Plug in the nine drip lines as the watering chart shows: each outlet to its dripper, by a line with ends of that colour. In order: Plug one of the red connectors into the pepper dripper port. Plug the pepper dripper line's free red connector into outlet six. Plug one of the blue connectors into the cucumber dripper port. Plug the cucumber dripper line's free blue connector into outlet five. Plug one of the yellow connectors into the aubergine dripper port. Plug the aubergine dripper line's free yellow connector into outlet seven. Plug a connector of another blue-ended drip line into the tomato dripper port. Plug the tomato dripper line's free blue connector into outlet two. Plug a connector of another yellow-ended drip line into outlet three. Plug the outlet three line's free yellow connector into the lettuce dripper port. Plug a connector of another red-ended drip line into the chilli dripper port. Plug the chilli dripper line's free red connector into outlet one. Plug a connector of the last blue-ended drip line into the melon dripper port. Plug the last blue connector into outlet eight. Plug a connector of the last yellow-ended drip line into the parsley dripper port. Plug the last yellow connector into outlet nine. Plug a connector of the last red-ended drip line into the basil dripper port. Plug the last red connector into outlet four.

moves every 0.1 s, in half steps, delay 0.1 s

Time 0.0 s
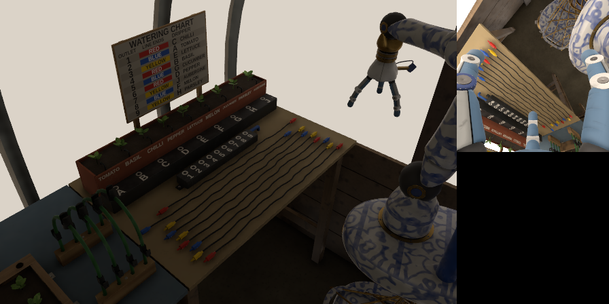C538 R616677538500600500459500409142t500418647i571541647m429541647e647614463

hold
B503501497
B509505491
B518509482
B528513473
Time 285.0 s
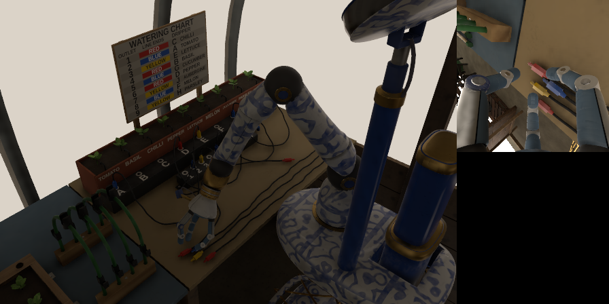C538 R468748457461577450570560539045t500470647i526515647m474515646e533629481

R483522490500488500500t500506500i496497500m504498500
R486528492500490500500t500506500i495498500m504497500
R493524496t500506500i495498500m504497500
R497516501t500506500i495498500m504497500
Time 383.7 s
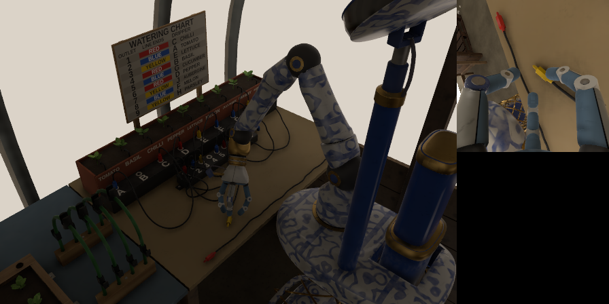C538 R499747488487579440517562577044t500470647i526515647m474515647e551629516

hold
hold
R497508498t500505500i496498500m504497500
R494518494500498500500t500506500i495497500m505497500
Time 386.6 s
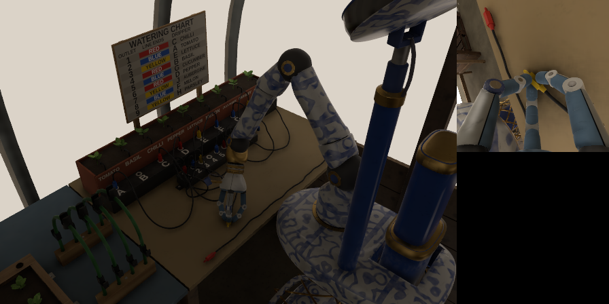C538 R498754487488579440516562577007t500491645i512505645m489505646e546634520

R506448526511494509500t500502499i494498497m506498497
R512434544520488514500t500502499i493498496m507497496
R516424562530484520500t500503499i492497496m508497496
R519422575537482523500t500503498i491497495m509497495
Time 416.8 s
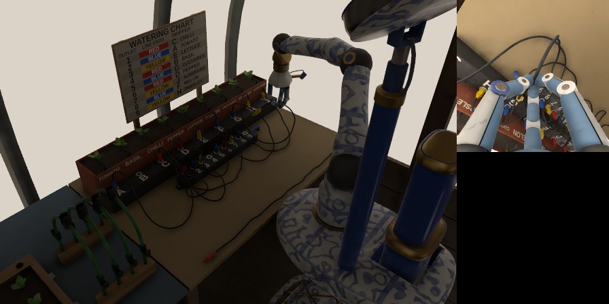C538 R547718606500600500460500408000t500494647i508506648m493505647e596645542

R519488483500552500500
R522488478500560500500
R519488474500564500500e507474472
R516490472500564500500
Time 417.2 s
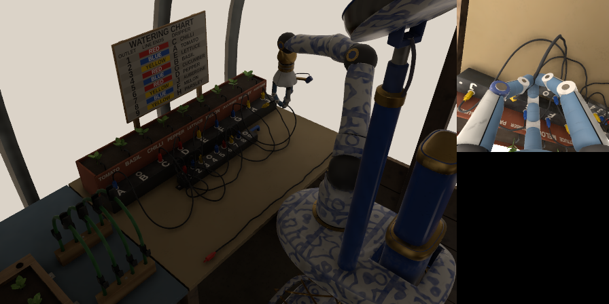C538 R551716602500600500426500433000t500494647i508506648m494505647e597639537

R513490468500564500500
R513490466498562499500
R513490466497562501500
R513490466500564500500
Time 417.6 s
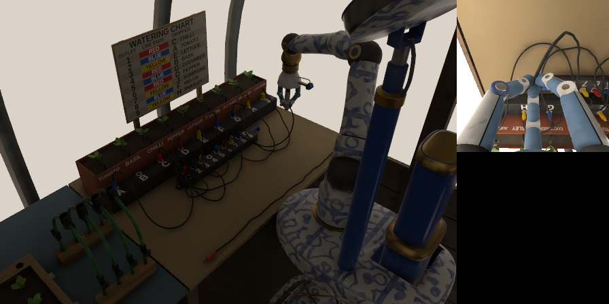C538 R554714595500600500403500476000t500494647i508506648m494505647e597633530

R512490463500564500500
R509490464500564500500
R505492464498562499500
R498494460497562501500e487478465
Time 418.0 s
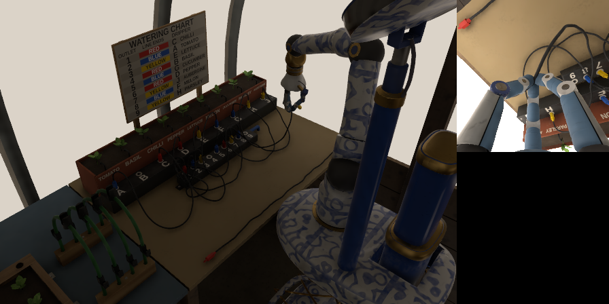C538 R557712587500600500403500525000t500494647i508506648m494505647e594625520

R491498456497564501500e487480465
R484502454498564499500
R478502453498562499500
R477502452497562501500
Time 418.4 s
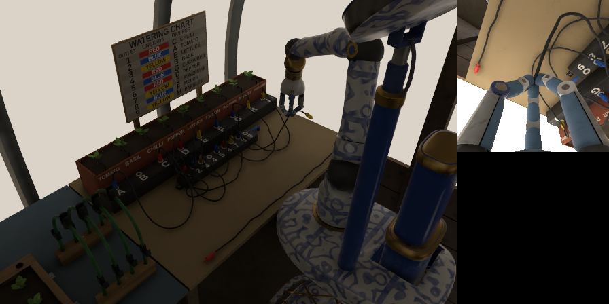C538 R554712577500600499426501568000t500494647i508506648m494505647e590620512

R478504450496564500500
R478504450496564500500
R477504452497564501500
R475504451497564501500
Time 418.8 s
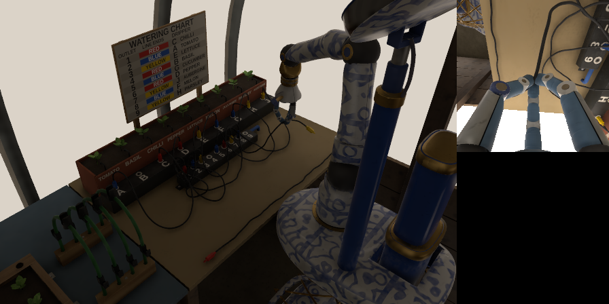C538 R549713566500600497467503594000t500494647i508506648m494505647e585617504

R472508452496562500500
R469510450495562497500
R464512450495564497500
R460514450494564499500
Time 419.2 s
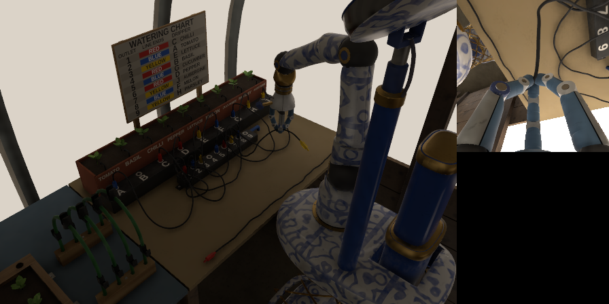C538 R542715555499600495516505599000t500494647i508506648m494505647e581615497

R458516449492564498500
R457516450492562498500
R455516449492562498500
R454518447492562498500
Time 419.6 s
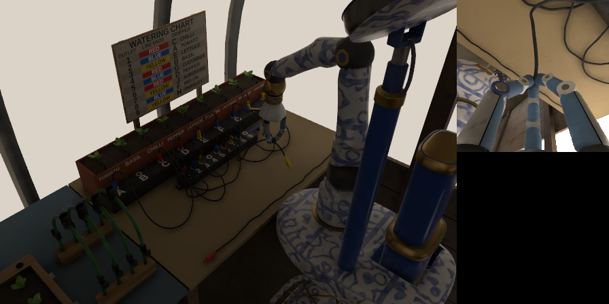C538 R533719543498600490560509579000t500494647i508506648m494505647e578615495

R453522446492558498500
R454526444492554498500e493502512
R450528442492548498500
R448532441490544497500
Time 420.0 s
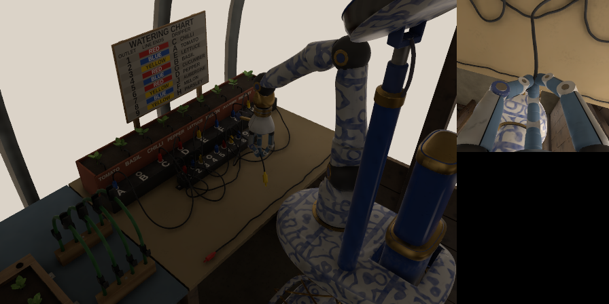C538 R523724531495599486588511546000t500494647i508506648m494505647e576615496

R447536440490542497500
R448538441490540497500
R454538447492536498500
R462540458494530499500
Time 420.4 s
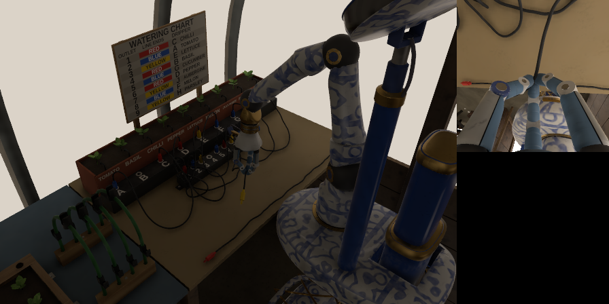C538 R511732517494598481598510516000t500494647i508506648m494505647e571617501

R472544473496522500500
R483548486497514501500
R490552497498508499500
R496552502500506500500
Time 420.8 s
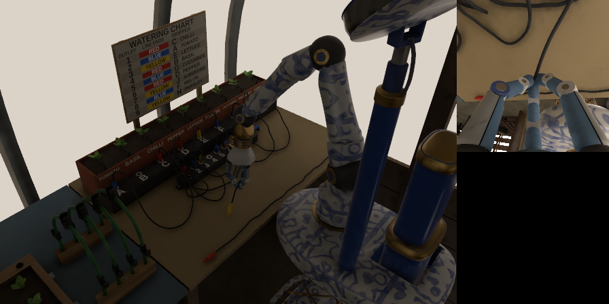C538 R506742512492597479600509501000t500494647i508506648m494505647e564621508

R497546505500504500500
R498538503500504500500e483522530
R498528503
R501516503
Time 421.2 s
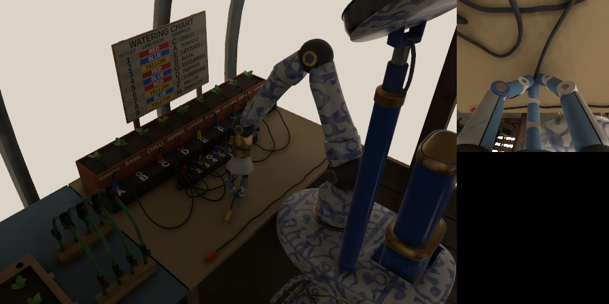C538 R505752512492597479600508497000t500494647i508506648m494505647e559626516

R500506500
hold
hold
hold
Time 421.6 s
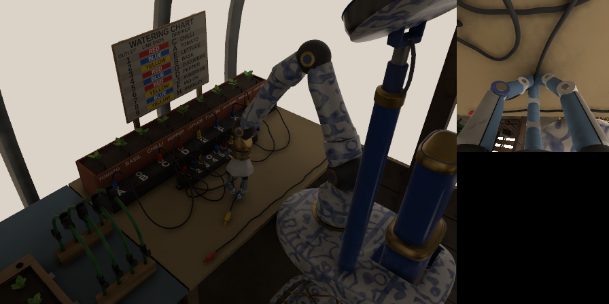C538 R505754513491597479600508498000t500494647i508506648m494505647e558627517

Rt500509494i485491490m511492492
Rt500496498i498498495m499499497
Rt500481500i513506498m485507500
Rt500477501i518510499m480510501
Rt500480500i519511500m480510501
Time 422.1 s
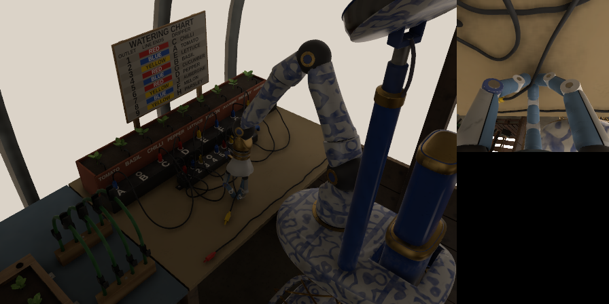C538 R505754513491597479600508498014t500483646i512507646m488507645e558627517

Rt500491500i510506501m489506501
Rm496503500
hold
hold
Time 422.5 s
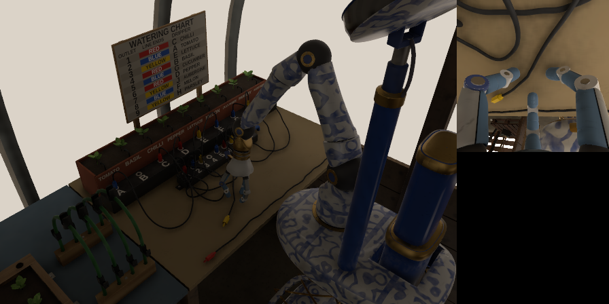C538 R505754513491597479600508498045t500470647i526515647m474515647e558627517

hold
R500496500
R500486500
R500472500500496500500
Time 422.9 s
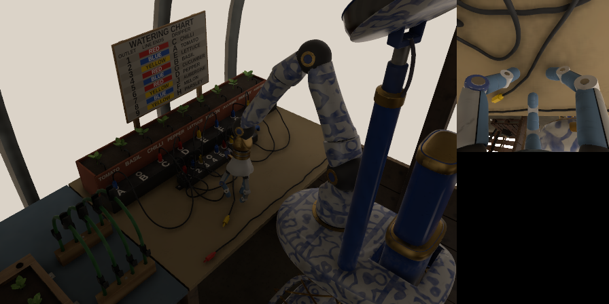C538 R505753513491597479600508497045t500470647i526515647m474515647e558627517

R501458498500490500500
R500452496500474500500
R499456490500454500500
R497464489498448499500
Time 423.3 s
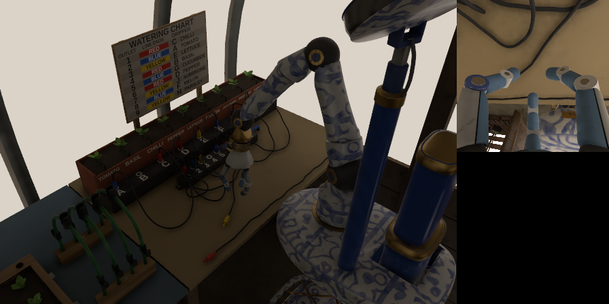C538 R505744512494598479599509513045t500470647i526515647m474515647e562623513

R498472492498456499500
R500484496500472500500
R501494498
hold
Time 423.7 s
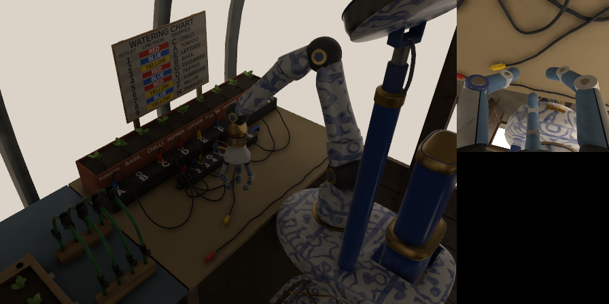C538 R505739510500598478591509540045t500470647i526515647m474515647e563622511

hold
R498500496498494503500e507504511
R496498491495488509500e513502514
R496498486490480517500
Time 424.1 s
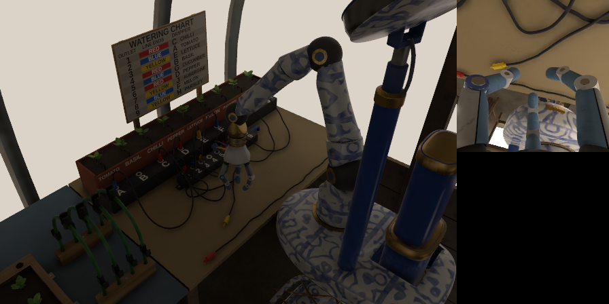C538 R504739510499597477590511543045t500470647i526515647m474515647e563623512

R496500479486472524500
R492500473485464531500
R492498470483458534500
R490500469480456535500
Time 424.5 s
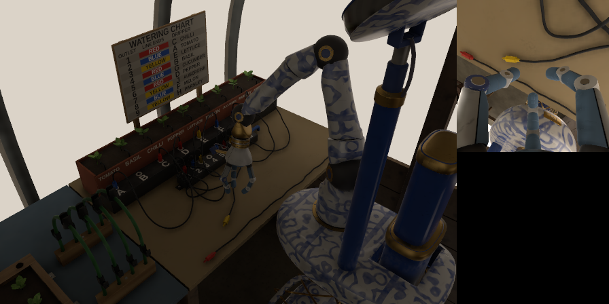C538 R503738504488593466573532560045t500470647i526515647m474515647e569624517

R489504471480458535500e537550581
R488512468484464532500
R487522465487470527500
R489534466489478519500
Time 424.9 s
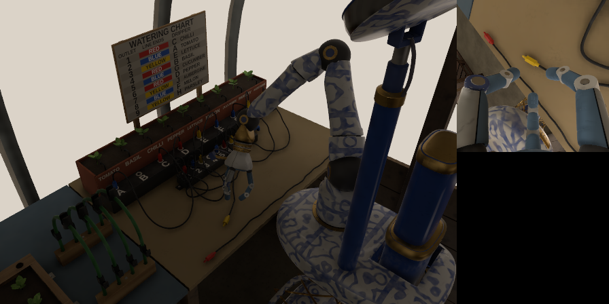C538 R500740496478583449542555572045t500470647i526515647m474515647e575633532

R491538472491486511500
R493530480497492505500
R494522485
R499512493499500502500
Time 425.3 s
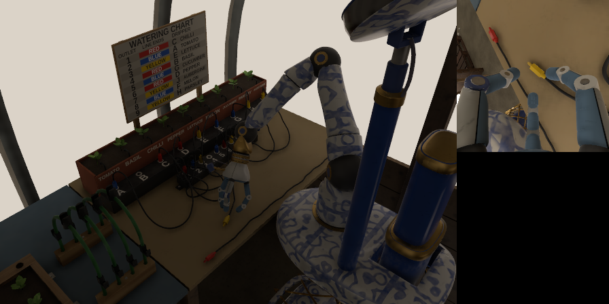C538 R498747491477579443530561573045t500470647i526515647m474515647e572643541

R501502498
hold
hold
R495508493t500503500i497498500m502498500
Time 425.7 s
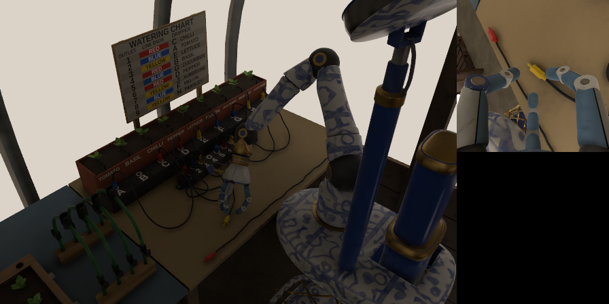C538 R498748490477579443530562573045t500470647i526515647m474515647e571644542

R491516483t500506500i495497500m504497500
R490524481500498500500
R492528482t500506500i495497500m504498500
R494524490t500505500i495497500m504498500
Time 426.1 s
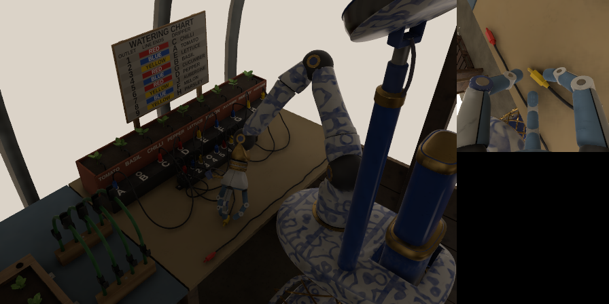C538 R496752487477578442529562573035t500475647i522513647m477513647e567646543

R499518497t500505500i495497500m504498500
Rt500505500i495497500m504498500
Rt500505500i495499500m504500501
Rt500505500i495500500m504500501
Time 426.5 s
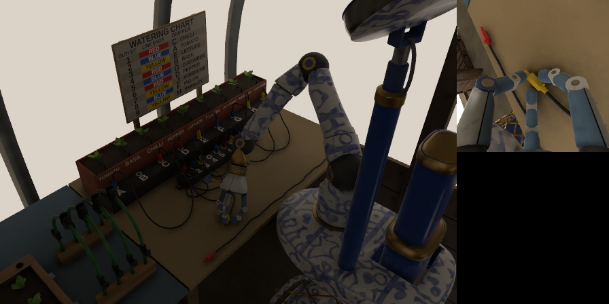C538 R496755486477578442529562573022t500481647i517507646m482508646e564648544

Rt500505500i495499500m504500501
Rt500506500i495499501m505500501
R500502500t500500499i500501500m505500500
Rt500507496i492497496m508498496
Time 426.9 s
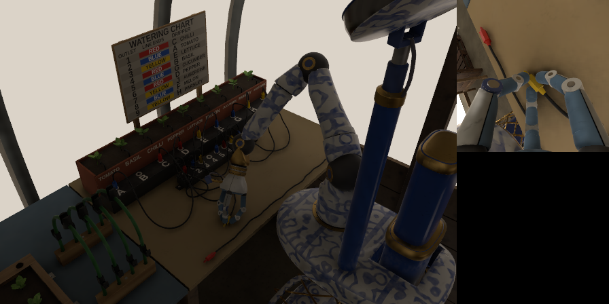C538 R496755486477578442529562573014t500486648i513506647m485506647e564648544

Rt500513493i484493490m515494491
Rt500518490i478489485m521491486
Rt500515492
Rt500512494i478489486m519493489
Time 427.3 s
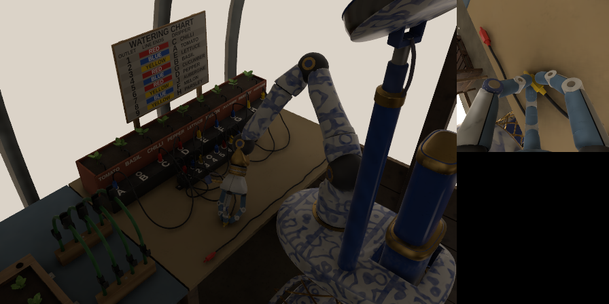C538 R496755486477578442529562573006t500491644i511503645m488503644e564649544

Ri481494488
R500498500
R500486500i480495488m518495490
R500472500
R500466500
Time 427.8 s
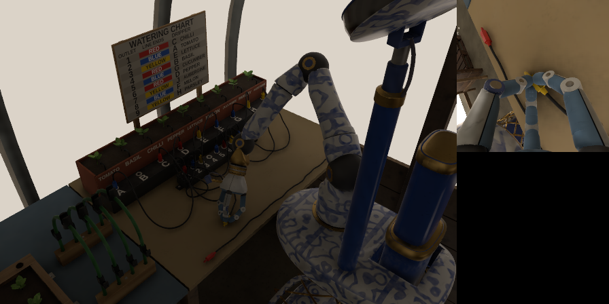C538 R496754486477578442529562573004t500492644i510503644m489504644e564648543

R500468500
R500482500
R500494500
hold
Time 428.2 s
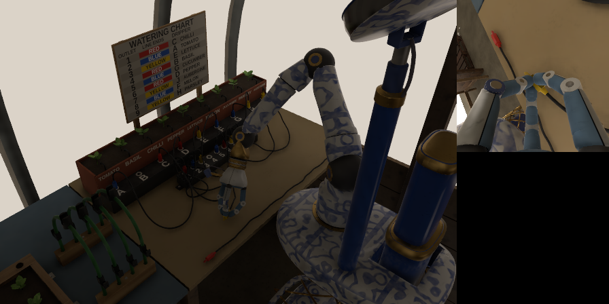C538 R496748486477579443529562573004t500493644i510503645m489504644e567644541

Rt500508495i479495487m519494489
R502498501
R503490506504498500500e509494496
R505480516508496502500e516482488
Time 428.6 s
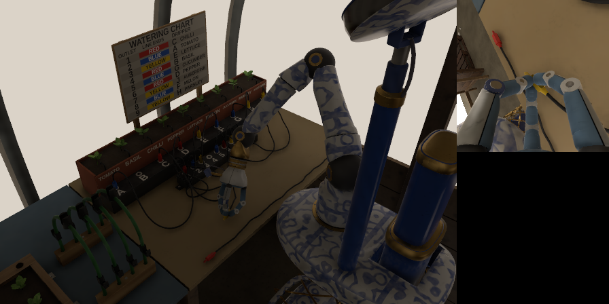C538 R496747486477579443529562573004t500493644i510503645m489504644e567644541

R508462534514492503500e527464472
R512448553520488505500
R519436573529484505500i478496487
R523430589535482506500
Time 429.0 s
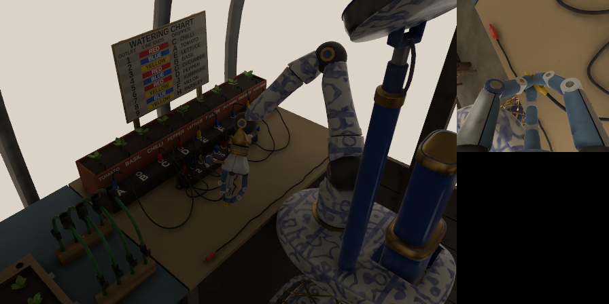C538 R498738496479585452521552583004t500493644i510503645m489504644e574636535

R525436597537482507500m520495488e553452438
R528448605538484510500e547466449
R530464614540482511500e544474456
R531476616542482515500t500507496i477496486e541482464
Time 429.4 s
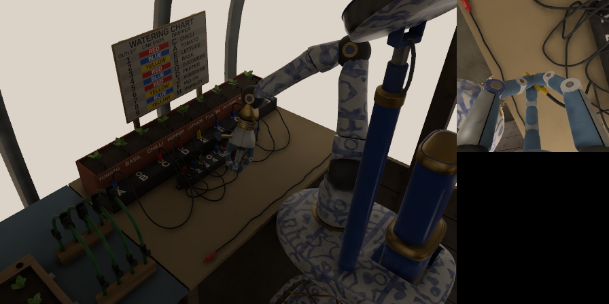C538 R504726519477594475507527596004t500493644i510504645m489504644e585625521

R530480618544482516500e543488469
R534484618545480518500e545494477
R533486620548478520500e548500484
R533486620549478523500e551506492
